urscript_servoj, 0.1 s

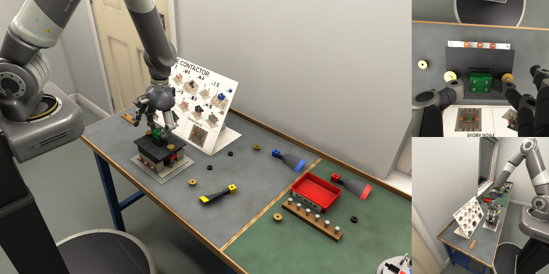R joints 38 34 31 132 -44 36 -81, 409 -58 144, -13 2 -99, -6 100 3, 34, tips 0 -30 175, 30 96 176, 0 27 178, -30 95 176. Torso joints 826. Base. Camera -90 -890 831, 52 60 -60, 75 -66 -1
servoj([0.6646, 0.5945, 0.5479, 2.2971, -0.7708, 0.6266, -1.4070])
rq_move(199)
set_thumb([0.000, -0.030, 0.175])
set_index([0.030, 0.096, 0.176])
set_middle([0.000, 0.027, 0.178])
set_ring([-0.030, 0.095, 0.176])
set_torso([0.826])
set_base([0.000, 0.000, 0.0000])

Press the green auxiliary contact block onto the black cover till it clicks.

servoj([0.6543, 0.6042, 0.5392, 2.2918, -0.7786, 0.6268, -1.4024])
rq_move(223)
set_thumb([0.000, -0.012, 0.170])
set_middle([0.000, -0.001, 0.167])
set_base([0.000, 0.000, -0.0002])
